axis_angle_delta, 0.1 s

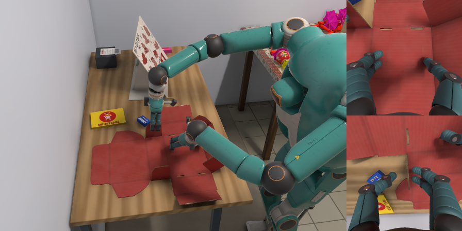R 623 -129 61, 9 -1 -100, 1 100 -1, 32, tips 0 -25 146, 12 24 147, -12 24 147. L 503 -32 21, 4 -57 -82, -100 1 -6, 89, tips 0 52 145, 12 -52 147, -12 -57 146. Base. Camera 674 890 915, -10 -78 -62, -99 13 0

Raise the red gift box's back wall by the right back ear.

right position: 0.0 0.1 -0.3; rotation: 0.14 0.98 -0.12 0.1; gripper: 3.2; thumb: 0.0 0.0 0.0; index: 0.0 0.0 0.0; middle: 0.0 0.0 0.0
left position: -0.2 0.2 -1.1; rotation: 0.87 -0.20 -0.45 0.9; thumb: 0.0 0.1 0.1; index: 0.0 0.0 -0.1; middle: 0.0 0.3 0.1
base: 0.0 0.0 0.0
